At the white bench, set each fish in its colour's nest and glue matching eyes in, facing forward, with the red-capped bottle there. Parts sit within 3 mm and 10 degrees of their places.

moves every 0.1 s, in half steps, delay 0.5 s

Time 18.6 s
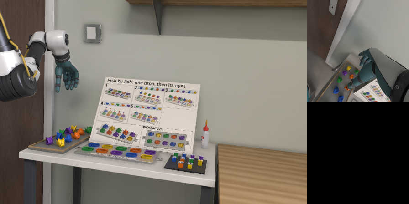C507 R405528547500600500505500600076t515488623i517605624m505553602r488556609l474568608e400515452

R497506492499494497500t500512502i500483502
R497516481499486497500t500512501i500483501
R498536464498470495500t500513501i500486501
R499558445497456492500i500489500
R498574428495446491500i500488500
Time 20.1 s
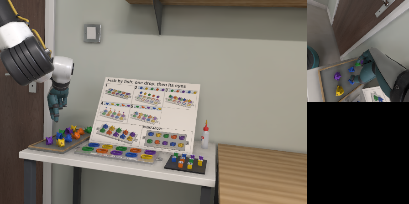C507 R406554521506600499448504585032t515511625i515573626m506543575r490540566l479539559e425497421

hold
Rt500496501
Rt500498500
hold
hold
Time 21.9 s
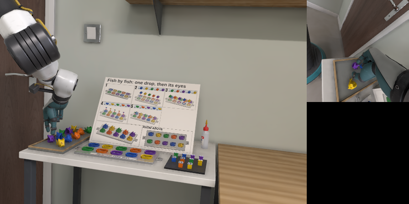C507 R406564511500600500436500577020t515522624i515571625m506543574r490540566l479539560e428492418

hold
hold
R497504503500496500500
R497512503500492500500
R497524503500488500500
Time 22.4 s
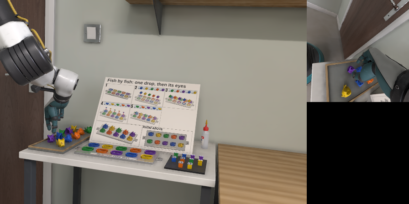C507 R405564517500600500436500577020t515522624i515571625m506543574r490540566l479539560e423498422

R496534505500484500500
R496538505500486500500
R497536503500492500500
R497526501500496500500
R497516501
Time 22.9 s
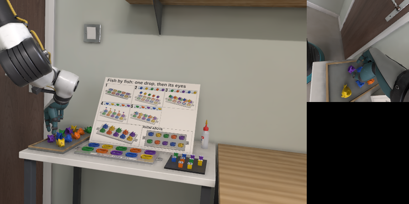C507 R404566517500600500434500575020t515522624i515571625m506543574r490540566l479539560e422499423

hold
Rt500505500i500496500
hold
hold
Rt500506500i500495500
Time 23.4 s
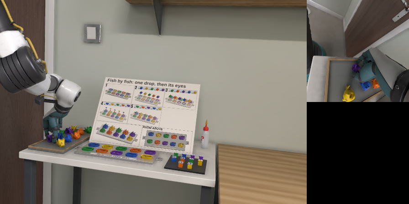C507 R404574517500600500428499569020t515522624i515570625m506543574r490540566l479539560e417504426

Ri500495500
Rt500507500i500494500
Rt500507500i501493500
Rt500508499i501493499
Rt500506498r500500499
Rt500510497i501490497m500500498r500500498l500500498
Rt501514496i502486496m500500497r500500497
Ri502487496r500500497l500500497
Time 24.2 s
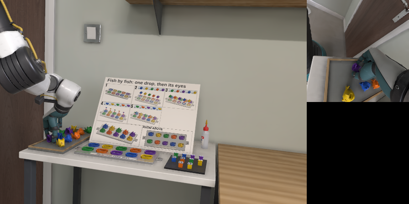C507 R404574517500600500427500569018t515523625i515567626m506543574r490540566l479539560e417505427

Rm500500497r500500497
Rm500500497r500500497l501501497
hold
Rm500500497r500500497l501501498
Rm500500497l500500498
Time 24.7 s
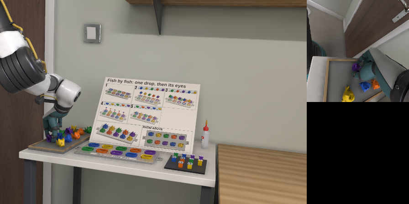C507 R404574518499600501427499569014t515525624i515565626m506543572r490540564l479539558e417505427

hold
R502498496m500500497r500501497l500500498
R502486496
R509468495497492497500m500500497l500501498
R517454492495480496500
R539458484490464493500m500501498r499501499
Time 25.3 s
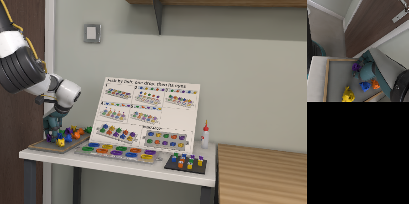C507 R404574518499600501427499569014t515526624i515565626m506544567r490540560l479540554e417505427

R560468476488454493500
R582480472485452494500
R597488467486456496500m500501500r500502499l500501500
R605492468487464499500
R608494465491472501500
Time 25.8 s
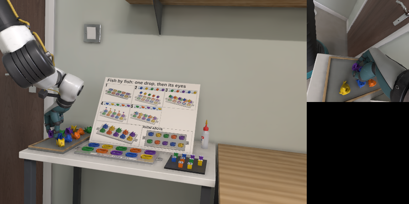C507 R407568516502600498422502562014t515526624i515565626m507544564r490541557l479541551e423500426

R606496465494480504500
R607498463498484506500
R607496463504490506500
R605496462508496506500
R604498459515500506500
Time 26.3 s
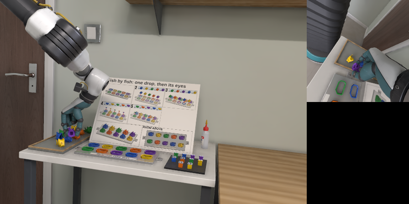C507 R430565507508599489405510528015t515526624i515565626m507545563r490543556l478542551e440486435

R597502461519504506500
R582512465522506505500
R559522473518506503500
R531526483513504501500
R508520492
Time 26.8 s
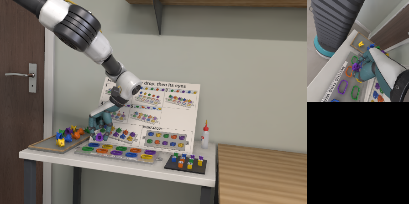C507 R458565498503600493402505519015t515526624i515565626m507545563r490543556l478542551e448475440

R496510498
hold
hold
hold
hold
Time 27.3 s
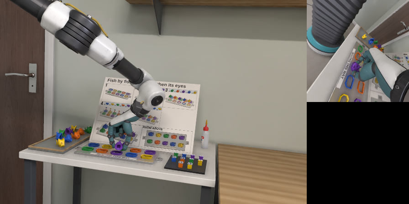C507 R474570492499600508403497524015t515526624i515565626m507545563r490543556l478542551e447477445

hold
R496494498
R496492498
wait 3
R495494502494502498500
R491492505486504496500
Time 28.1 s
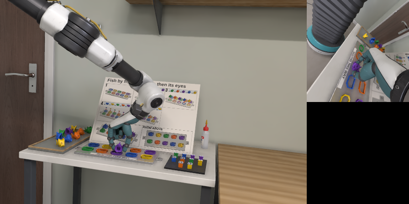C507 R474571491500600508403498524015t515526624i515565626m507545563r490543556l478542551e446479446

R490490509484504496500
R489490511486504496500t502512497
R491496507490502498500
R493502501
R496504500
R496502498
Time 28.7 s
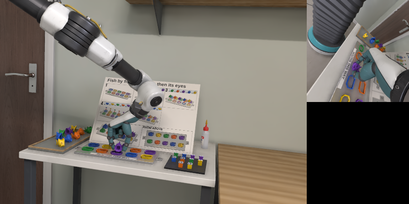C507 R474570492501600503403500525015t515526624i515565626m507545563r490543556l478542551e446478445

R497498497
R496498494
hold
R497500497
R498500499
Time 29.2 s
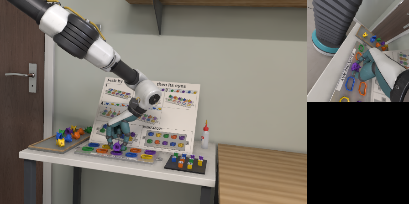C507 R472571493502600496404503526015t516526624i515565626m507545563r490543556l478542551e445480446

R497502501t501509498i501490497
Rt500503499i500497499
Rt500499500i500501500
Rt500497500i500503500
Rt500496500i500504500
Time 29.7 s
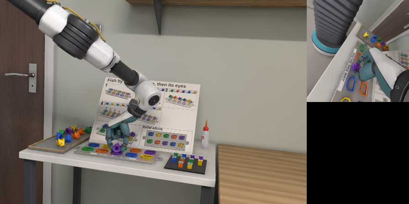C507 R472571492502600496404503526015t516526624i515565626m507545563r490543556l478542551e445480446

hold
Rt500499500i500504500m500499503r500499502l500499501
Rm500499505r500500504l501498505
Rt499501500i500501500m500500506r500499504l500499503
Rm500500506r500498506l501498505
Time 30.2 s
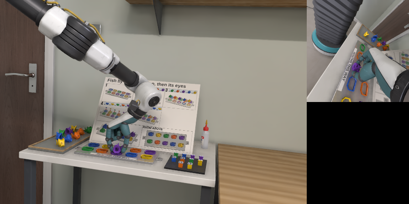C507 R473572492502600496404503526018t516524624i515567626m507545563r490543556l478542551e445481447

Rm500500506r500498505l500499504
Rm500499504r500500503
Rm500499503r500500502
Rr500500502l501500501
R496492498l501500501
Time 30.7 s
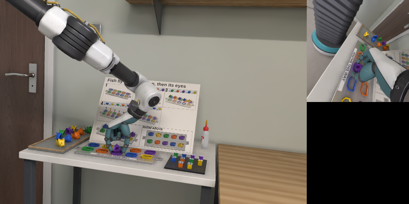C507 R473572492502600496404503526022t516521624i515572626m507544566r490543559l478541554e445481447

R496486498r500499501
R498478499r500499501
R498470499
R497468501
R496472500
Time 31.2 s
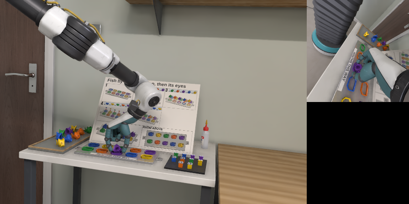C507 R473572492502600496404503526021t515522624i515571626m507543574r490541565l479539559e445481447

R496482500
hold
hold
hold
R492490508500502500500
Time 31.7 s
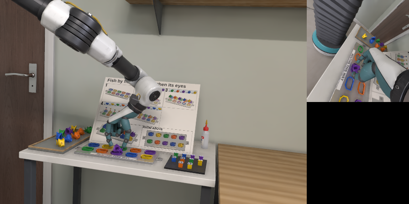C507 R473567492502600496404503526021t515522624i515571626m507543574r490540566l479539559e447476444

R489486517
R484482532
R481484544
R480488542
R485492531
R491496516
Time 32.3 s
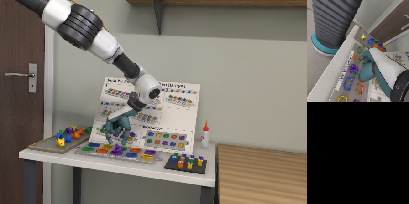C507 R472565493502600496404503527021t515522624i515571626m507543574r490540566l479539559e449474443

hold
hold
hold
hold
R498496499
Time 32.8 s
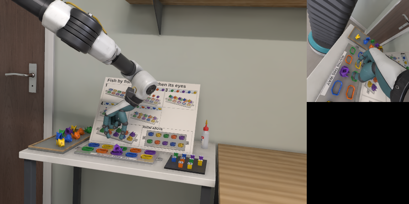C507 R469563501502600496404503527021t515522624i515571626m507543574r490540566l479539559e447476446

hold
R499496497
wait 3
R498496499494506498500t500501500i500498500
R498494499488514497500i500499500
R497490497478526495500
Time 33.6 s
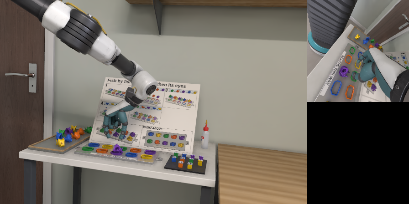C507 R469563502502600496404503527021t515522624i515571626m507543574r490540566l479539559e447477446

R497488497471538492500
R500488496467546490500
R500488496465548490500
R500490496466550488500
R499490497469552487500
R500490496469552485500
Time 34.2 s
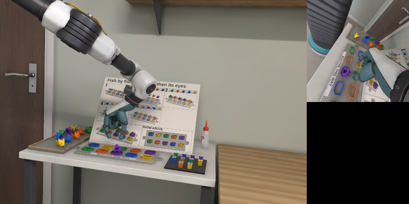C507 R469563501503600491406506533019t515523624i515570626m507543574r490540566l479539559e447476446

R501488494471552486500
R501490494472554484500
R502492494475554483500
R502492496476554481500
R502492494476554481500
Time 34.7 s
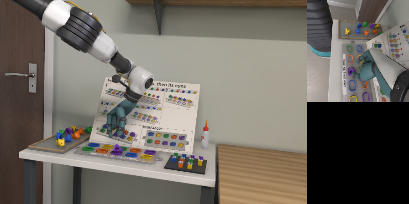C507 R469561499501592461427528563019t515523624i515571626m507543574r490540566l479539559e448476445

R502492494478554480500
R503492493480554481500
R505492493483556480500
R505494493483556478500
R504496495484556476500
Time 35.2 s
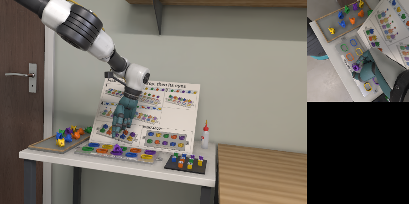C507 R470558497489580441472555579019t515523624i515571626m507543574r490540566l479539559e448474443

R502496494487556475500
R502496494489556476500
R505496493491556475500
R505498493492554473500
R505498493495556472500
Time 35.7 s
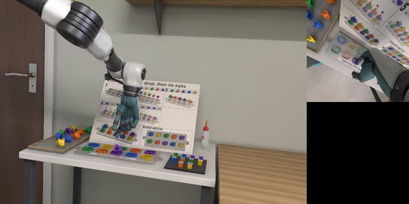C507 R471557495473573437515568572019t515523624i515571626m507543574r490540566l479539559e449473441

R504498495496556472500
R505500493498556473500
R502500494501554472500
R503502493502554470500
R502502494505554472500
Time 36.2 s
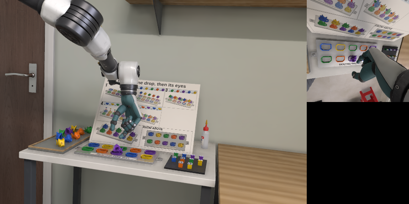C507 R472557494459574447563565542019t515523624i515571626m507543574r490540566l479539559e449471439

R501504494507556473500
R498504495510554472500
R497504492513554471500
R496504494515554474500
R496506494517554475500
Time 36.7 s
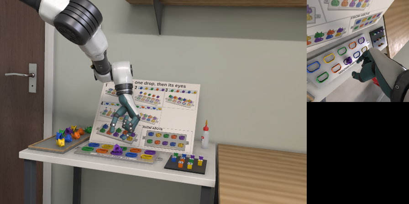C507 R474559493458585467589546504019t515523624i515571626m507543574r490540566l479539559e449471436

R493508495518552477500
R493508497519546480500
R494504498515536485500
R494502498511524489500
R496500500505512493500
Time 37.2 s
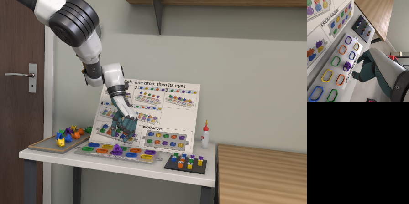C507 R474561492471595494590525464019t515523624i515571626m507543574r490540566l479539559e448472432

hold
R499496502500502500500
R499496502
R499496502500500500500
R497498501
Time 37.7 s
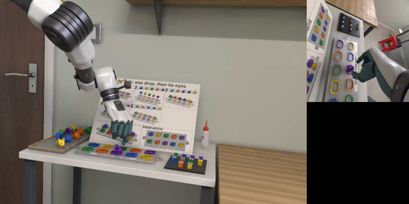C507 R474563492487598515576519438019t515523624i515571626m507543574r490540566l479539559e445476429

hold
R498500499506500501500
R500502500513502501500
R500506500523502503500
R499512502529502504500
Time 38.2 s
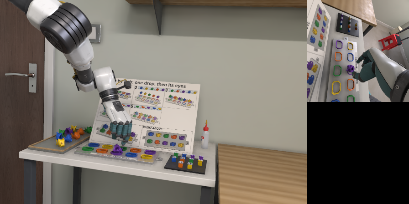C507 R474563492489598517574519436019t515523624i515571626m507543574r490540566l479539559e444477428

R497516501531502504500
R497520501527502503500
R500522500517500501500
R499524502509500499500
R497518503504500500500
